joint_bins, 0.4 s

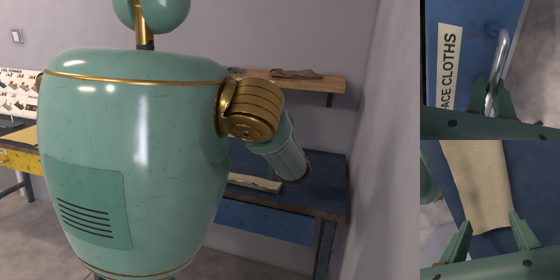R joints 48 14 -29 72 78 -129 -20, 557 -200 845, 0 5 -100, 100 -2 0, 55. L joints 21 16 -76 78 -25 -73 31, 429 80 675, 84 4 -53, -53 -1 -85, 12. Torso joints 341. Base. Camera -516 -397 1390, 86 36 -36, 40 -92 2

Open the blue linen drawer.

128 128 128 128 128 128 128 128 120 132 129 140 132 122 123 0 128 128 128 128
